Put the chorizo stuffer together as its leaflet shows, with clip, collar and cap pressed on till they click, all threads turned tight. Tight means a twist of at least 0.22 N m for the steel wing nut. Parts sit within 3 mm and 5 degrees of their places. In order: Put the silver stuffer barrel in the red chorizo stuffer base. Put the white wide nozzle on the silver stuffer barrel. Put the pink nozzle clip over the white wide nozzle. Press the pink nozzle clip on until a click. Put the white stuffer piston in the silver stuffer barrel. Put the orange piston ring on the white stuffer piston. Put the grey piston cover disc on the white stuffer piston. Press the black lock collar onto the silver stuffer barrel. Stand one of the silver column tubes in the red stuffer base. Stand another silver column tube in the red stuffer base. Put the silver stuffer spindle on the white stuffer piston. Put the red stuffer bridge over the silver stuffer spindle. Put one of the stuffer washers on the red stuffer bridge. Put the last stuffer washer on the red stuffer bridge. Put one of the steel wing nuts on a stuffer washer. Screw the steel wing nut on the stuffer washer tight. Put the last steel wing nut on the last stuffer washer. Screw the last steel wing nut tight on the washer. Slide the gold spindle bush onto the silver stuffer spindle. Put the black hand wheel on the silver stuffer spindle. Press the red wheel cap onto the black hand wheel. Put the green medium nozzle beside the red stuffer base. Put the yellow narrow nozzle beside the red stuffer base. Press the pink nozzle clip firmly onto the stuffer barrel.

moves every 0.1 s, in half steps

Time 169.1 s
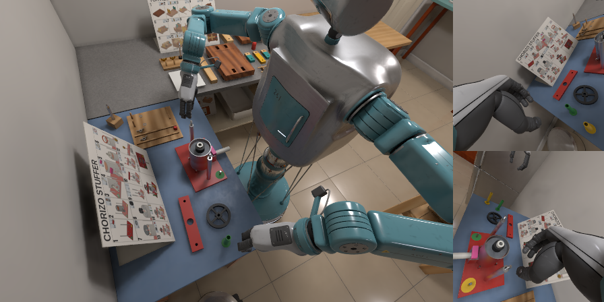C556 R477645389498600498480498402030t515525624i524569625m506570625e483610485 L533634276500600500600500509035t515478624i521428625m504428625e629587273

B493449565
B493449565
B494453560
B495461550
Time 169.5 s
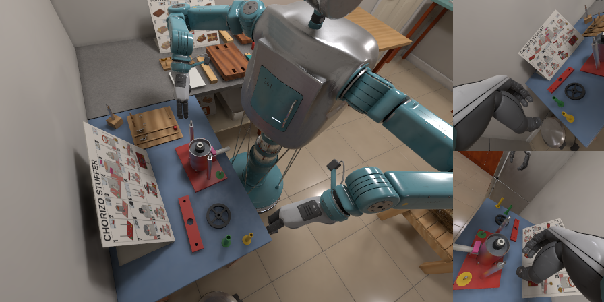C556 R474645388498600497497497400030t515525624i524569625m506570625e460610483 L548634287499600500597501526035t515478624i521428625m504428625e645587303

B496472537
B498485520
hold
hold
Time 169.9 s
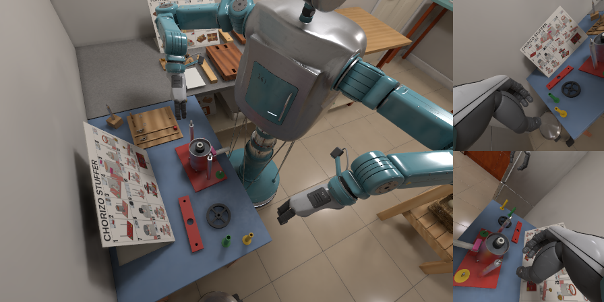C556 R471645388498600497506497400030t515525624i524569625m506570625e451610481 L555634293500600500594500535035t515478624i521428625m504428625e649587315

hold
hold
hold
hold
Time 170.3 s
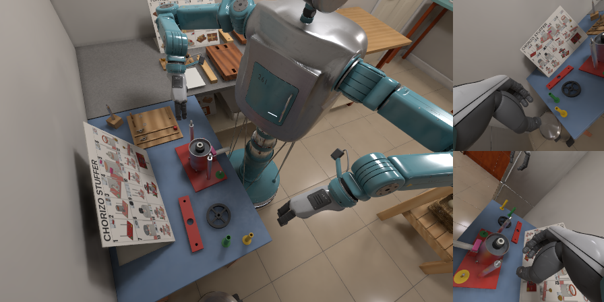C556 R471645387498600497506497400030t515525624i524569625m506570625e452610481 L555634293500600500594500534035t515478624i521428625m504428625e649587314

hold
hold
Rt500496501i499506502m500496498
Rt500485502i497518503m499483487
Rt500473501i495526501m499474467
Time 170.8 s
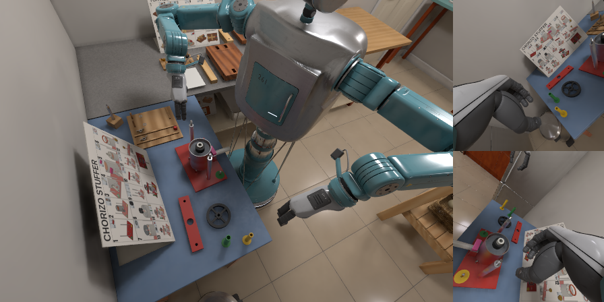C556 R471645387498600497506497400035t515520625i523577627m506562621e451610481 L555634293500600500594500534035t515478624i521428625m504428625e649587315

Rt501470498i495526497m499482462
Rt501477497i494519496m501493467
Rm501498484
Rm501498493
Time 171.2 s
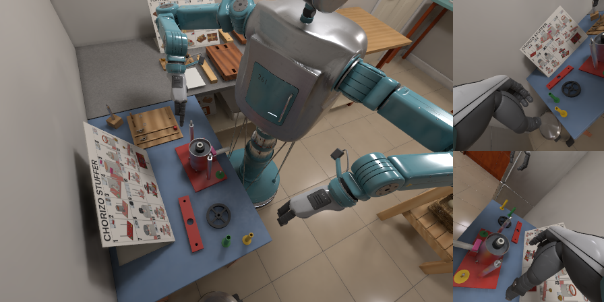C556 R471645387498600497506497400071t515489623i516605624m506544578e451610481 L555634293500600500594500534035t515478624i521428625m504428625e649587315

Rm500500496
hold
hold
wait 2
R496502500500502500500t500503501i500497501
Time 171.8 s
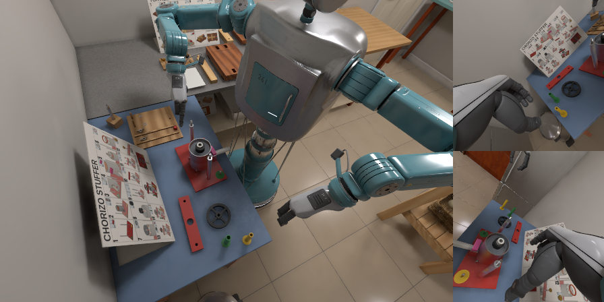C556 R471645387498600497506497400073t515487623i515606624m506544574e451610481 L555634293500600500594500534035t515478624i521428625m504428625e649587315

R474512508501510507500t500511502i500489502
R449524514504520515500t500516501i500484501
R426536521505528522500t500513500i500486500
R411542525506534525500t500510500i500489500
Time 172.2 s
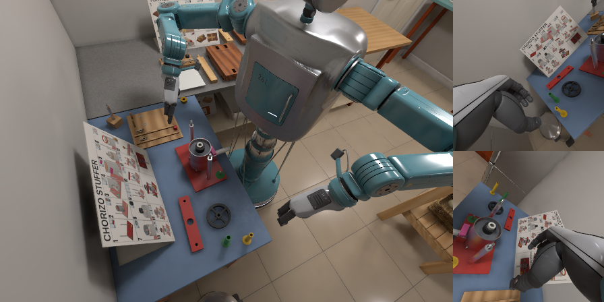C556 R459651390487599501491500400048t516504624i515588625m506544574e452610484 L555634293500600500594500534035t515478624i521428625m504428625e649587315

R403546528507538528500t499511500i499488500
R400546526509538528500t500514500i500487500
R400548526509538528500t500511500i500488500
R401548527511538527500t500510500i500489500
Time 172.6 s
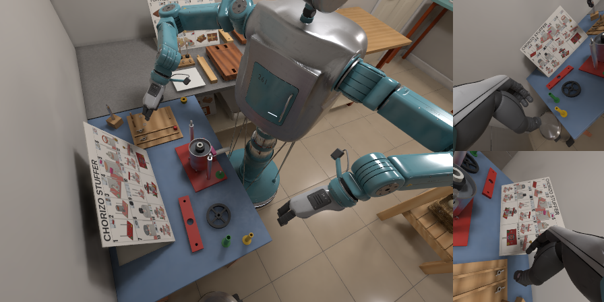C556 R438660397470594513464501407026t515517625i515573625m506544574e454613486 L555634293500600500594500534035t515478624i521428625m504428625e649587315

R400548524511538527500t500509500i500495500
R400548524514538526500t500504500
R399550523517538526500t501507498i501490498m500500499e497524459
R399548523518538524500t500501500i500498500m501500500
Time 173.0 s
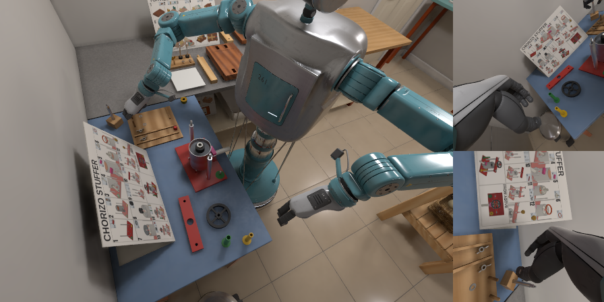C556 R416670403460585533439502421014t516526624i516565625m506543574e454618480 L555634293500600500594500534035t515478624i521428625m504428625e649587315

R399548523518538524500t500505499i500495499
R399548521518538522500t501515497i502488497m500500498
R407544519517534519500t500501500i500499500m499500500
R422538516516528518500t499496501i499506501
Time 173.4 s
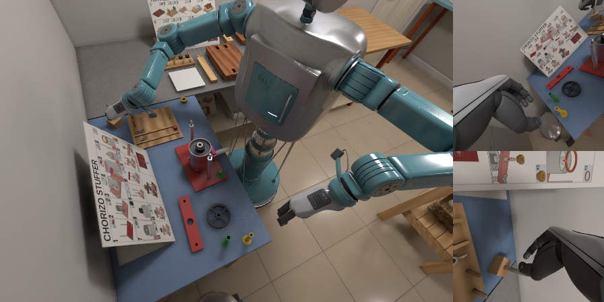C556 R396679408460574554421501439005t516532623i516560624m506543573e454624467 L555634293500600500594500534035t515478624i521428625m504428625e649587315

R449530516509518513500t499492502i498509502
R472522513504508506500m500500501
R486514511
R495510506
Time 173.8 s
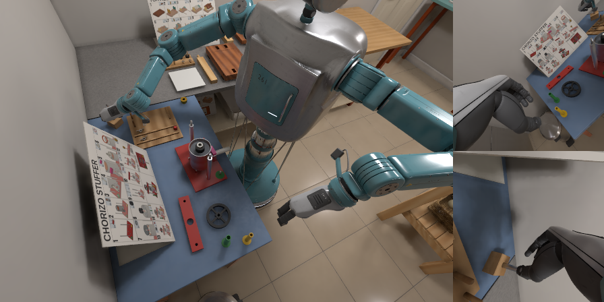C556 R390683411461571559417500444014t515526624i515567625m506543574e455627461 L555634293500600500594500534035t515478624i521428625m504428625e649587315

hold
R500502500
hold
hold
R492514512
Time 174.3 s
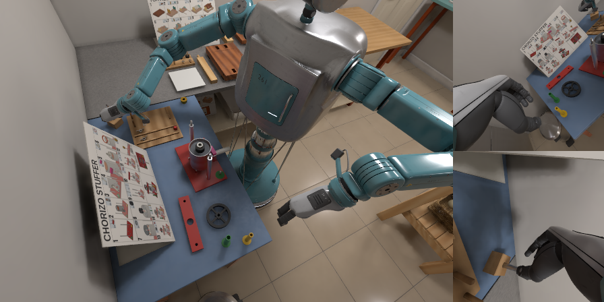C556 R390684411460571558417500444014t515526625i515567625m506543574e455627462 L555634293500600500594500534035t515478624i521428625m504428625e649587315

R484528525
R480536533
R479534530
R485528524
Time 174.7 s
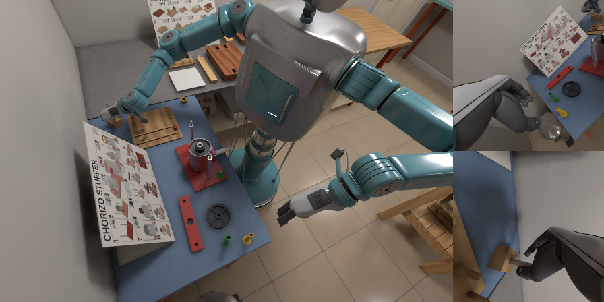C556 R386691418461571559417500444014t515526625i515567625m506543574e456629463 L555634293500600500594500534035t515478624i521428625m504428625e649587315

R491520515
R494512508
R495506506
hold
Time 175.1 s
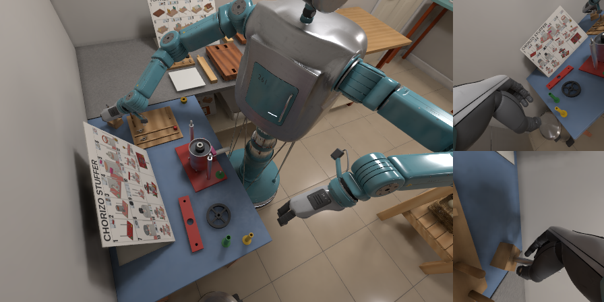C556 R384693420460571559417500444014t515526625i515567625m506543574e457629464 L555634293500600500594500534035t515478624i521428625m504428625e649587315

hold
hold
Rt500506500i500496500
hold
Rt500506500i500495500
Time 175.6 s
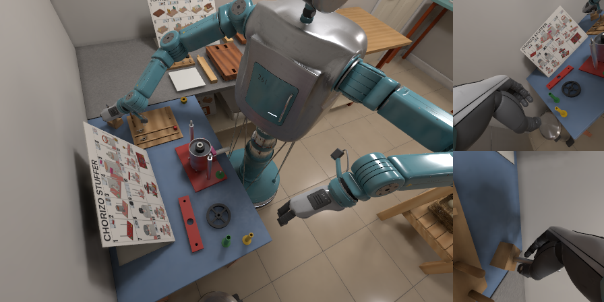C556 R384693420460571558417500444008t515531625i515564625m506543574e457629464 L555634293500600500594500534035t515478624i521428625m504428625e649587315

Rt500505500i500495500
Rt500505500i500495500
Rt500504500i501495500
Rt501505498i501495498m500500499
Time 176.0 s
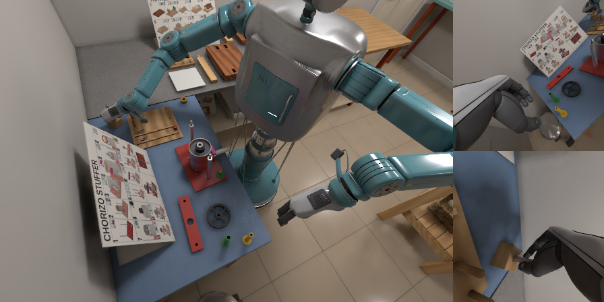C556 R384693420460571558417500444002t515535625i516559626m506543574e457629464 L555634293500600500594500534035t515478624i521428625m504428625e649587315

Rt501512496i502488496m500500497
R500494500t502517493i503484493
R500480500t502517493i503484493m500500497
R500458500t501515495i502486495m500500497e488476512
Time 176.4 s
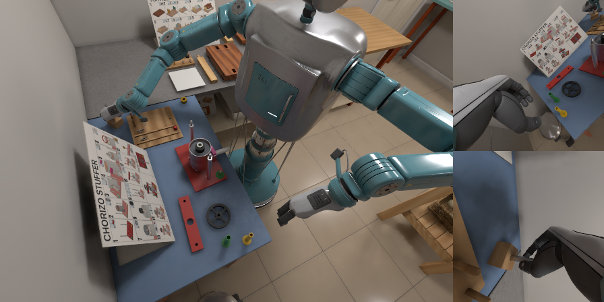C556 R384691420460571558417500444000t516537624i517558625m506544571e456629465 L555634293500600500594500534035t515478624i521428625m504428625e649587315

R500438500t500508497i500492497m500500497
R511430496502494501500t500507498m500500497
R530436488500482500500t501509497i502490497m500500497
R551450480500468500500t501512496i502488496m500500497
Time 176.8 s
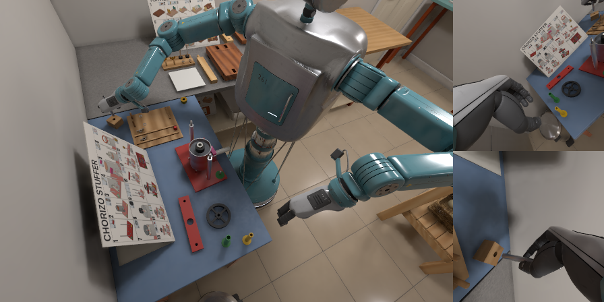C556 R388677418455571555422499437000t515536624i516558625m506544567e454622471 L555634293500600500594500534035t515478624i521428625m504428625e649587315

R570466473500454500500t501514495i502487495m500500497
R581478469500446500500t502516494i503485494m500500497
R586482467501444498500t502518493i503483493
R586482467501446498500m500501498
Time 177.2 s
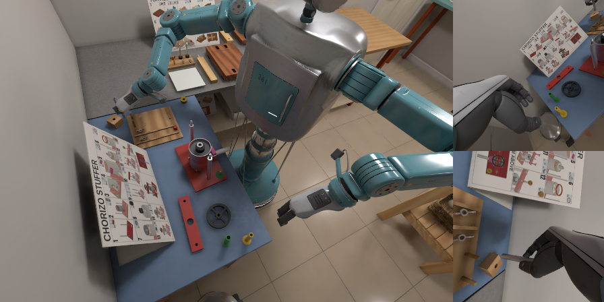C556 R404672411438570534451500413000t515537624i516557625m506544564e455618484 L555634293500600500594500534035t515478624i521428625m504428625e649587315

R583482468500446500500
R581482467500444500500t502517494
R581484467501444498500
R581482467501444498500e504474529
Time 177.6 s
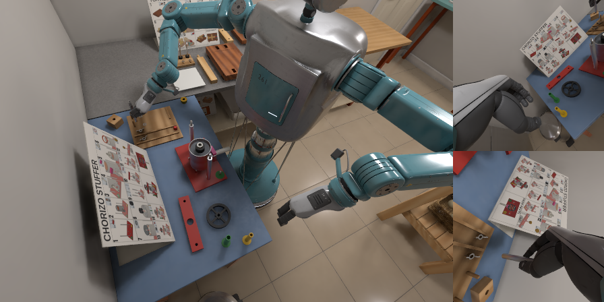C556 R421668403429570508489500401000t515537624i516557625m506545563e456613492 L555634293500600500594500534035t515478624i521428625m504428625e649587315

R581482469500444500500e503472526
R579482468500444500500
R579482468501444498500
R579482468499444497500
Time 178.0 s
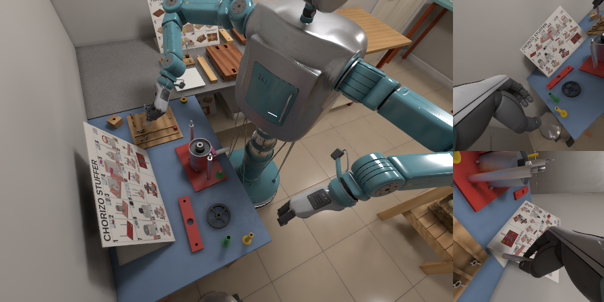C556 R438664396432570480529501404000t515537624i516557625m506545563e457609496 L555634293500600500594500534035t515478624i521428625m504428625e649587315

R577480468498444499500
R577480468500444500500
R575482467500444500500
R576482465498444499500
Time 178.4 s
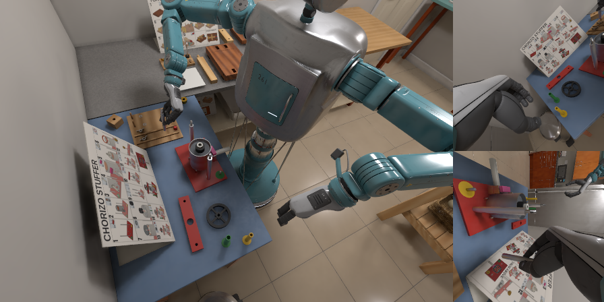C556 R455660388445570454564500423000t515537624i516557625m506545563e456605496 L555634293500600500594500534035t515478624i521428625m504428625e649587315

R575480467499444497500
R575480467501444498500
R574482464500444500500
R572484463500444500500
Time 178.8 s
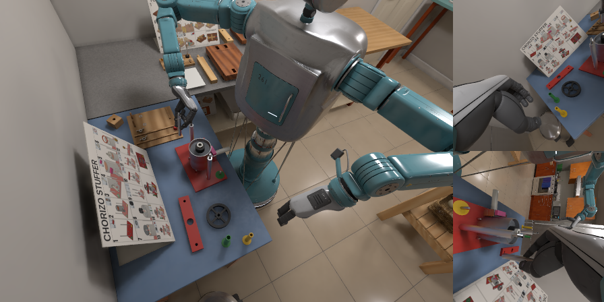C556 R471656380468570437589500455000t516537624i516557625m506545563e452601488 L555634293500600500594500534035t515478624i521428625m504428625e649587315

R572482463500444500500
R571480467500448500500e485504438
R565482471501454498500e489508439
R549490476500464500500e492510450
